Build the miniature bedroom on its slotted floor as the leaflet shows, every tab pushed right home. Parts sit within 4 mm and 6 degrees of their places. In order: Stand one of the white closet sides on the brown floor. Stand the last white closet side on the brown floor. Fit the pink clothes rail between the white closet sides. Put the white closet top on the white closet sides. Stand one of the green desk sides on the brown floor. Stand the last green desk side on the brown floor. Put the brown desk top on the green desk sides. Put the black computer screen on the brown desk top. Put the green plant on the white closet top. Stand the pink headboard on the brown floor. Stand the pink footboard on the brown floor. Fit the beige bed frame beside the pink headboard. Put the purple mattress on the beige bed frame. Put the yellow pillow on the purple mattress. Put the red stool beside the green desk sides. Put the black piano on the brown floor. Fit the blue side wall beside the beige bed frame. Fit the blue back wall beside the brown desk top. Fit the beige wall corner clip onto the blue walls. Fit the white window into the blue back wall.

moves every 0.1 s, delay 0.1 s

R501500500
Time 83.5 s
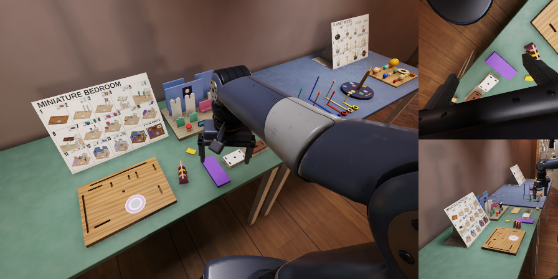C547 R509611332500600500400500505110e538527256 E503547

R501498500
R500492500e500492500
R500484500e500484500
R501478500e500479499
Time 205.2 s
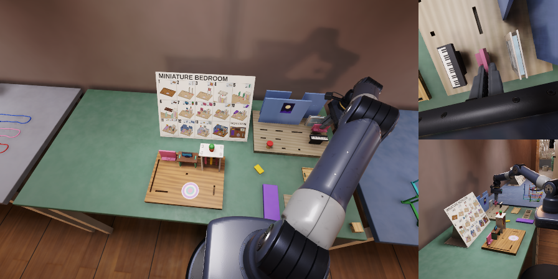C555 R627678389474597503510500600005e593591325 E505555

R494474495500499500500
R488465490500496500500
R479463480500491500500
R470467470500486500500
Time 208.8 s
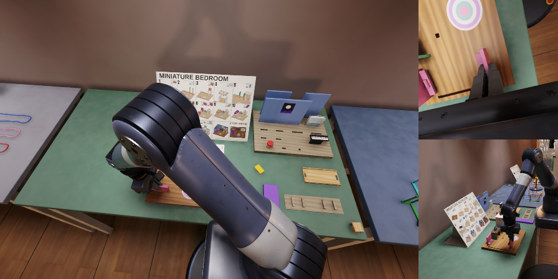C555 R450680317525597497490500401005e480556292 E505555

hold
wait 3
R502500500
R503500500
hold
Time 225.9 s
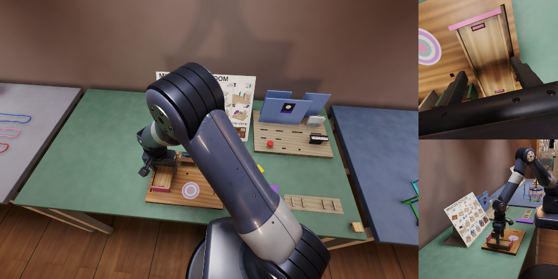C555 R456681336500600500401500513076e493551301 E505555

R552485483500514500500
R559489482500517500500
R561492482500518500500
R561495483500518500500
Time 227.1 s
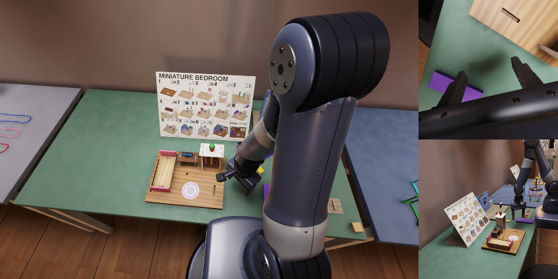C555 R532676317499600500441499580076e537535299 E505555

R563510491500521499500
R563511491500521499500
R563512492500521499500
R563514492500522499500
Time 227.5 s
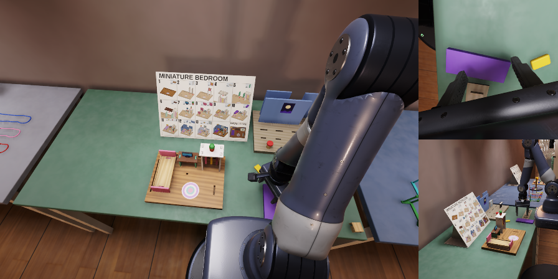C555 R559681312499600500469499595076e559538301 E505555

R561515492499521499500
R556515492499519499500
R547514492500517499500
R534511493500512499500
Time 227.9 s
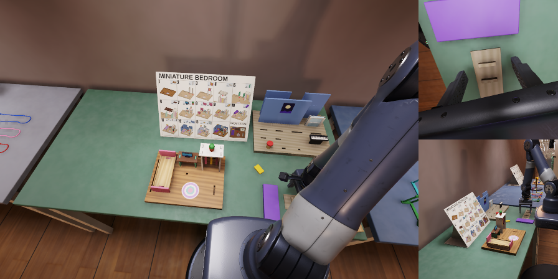C555 R583687309499600500499500600076e578545299 E505555

R523509495500508499500
R512505498
R503502499
hold
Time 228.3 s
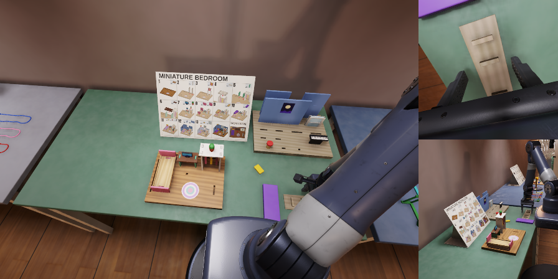C555 R592690307499600500509500600076e583547298 E505555

R500500500
hold
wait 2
R499500500
hold
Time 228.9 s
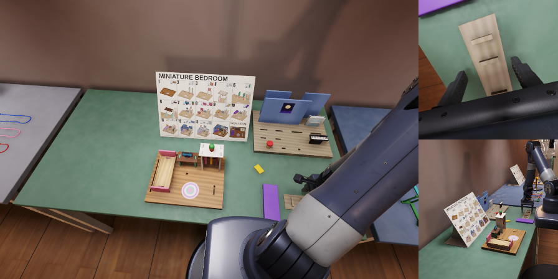C555 R592690307500600500509500600076e583547298 E505555

hold
hold
R499504501
R499509502
R499510501
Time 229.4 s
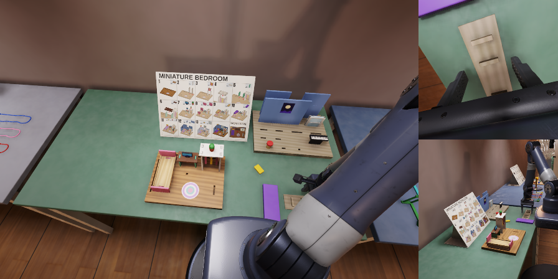C555 R591692307500600500509500600076e584549300 E505555

R500508500
R500506500
R500505500
R500503500
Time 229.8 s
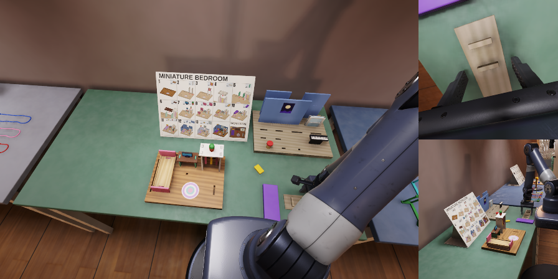C555 R591695308500600500509500600076e586552302 E505555

hold
R499500499
hold
hold
hold
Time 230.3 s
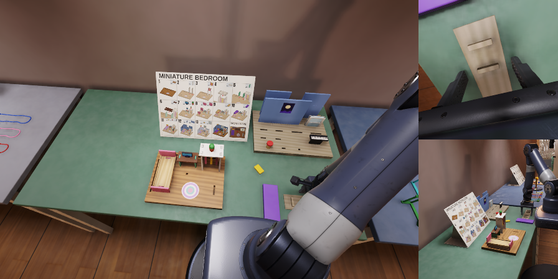C555 R591696307500600500509500600076e586552302 E505555

R500500500500500500460
R500500500500500500460
R500500500500500500460
R500499499500500500460
R500499499500500500460
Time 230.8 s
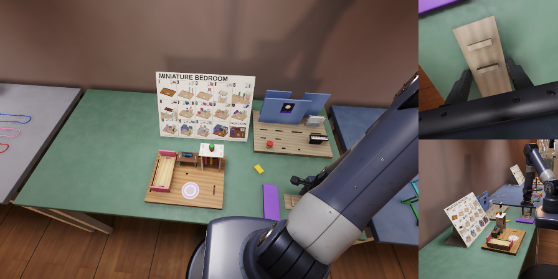C555 R591696308500600500509500600047e586552302 E505555

R500500500500500500460
R500500500500500500462
hold
R500495500
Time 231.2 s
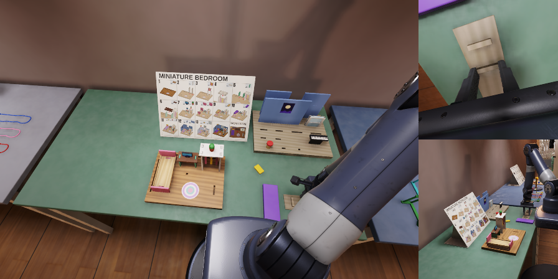C555 R591696308500600500509500600035e586552302 E505555

R500487499
R499479499
R499473499
R500477500
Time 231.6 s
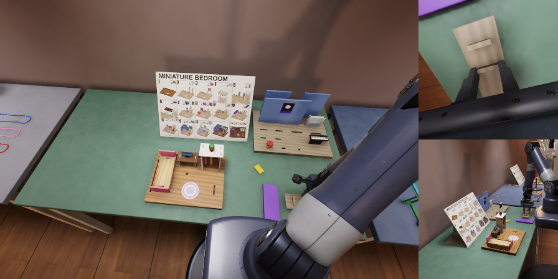C555 R591689307500600500509500600035e581545297 E505555

R500488500
hold
hold
R500509499
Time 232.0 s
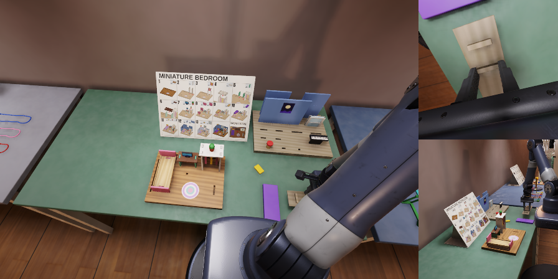C555 R591684308499600500509500600035e579543295 E505555

R500517499
R500521500
R500519500
R500515500
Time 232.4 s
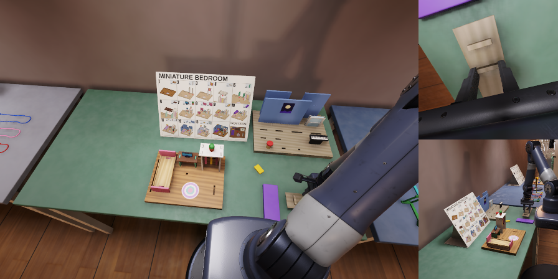C555 R591693307499600500509500600035e584550300 E505555

R500510500
R500505500
hold
hold
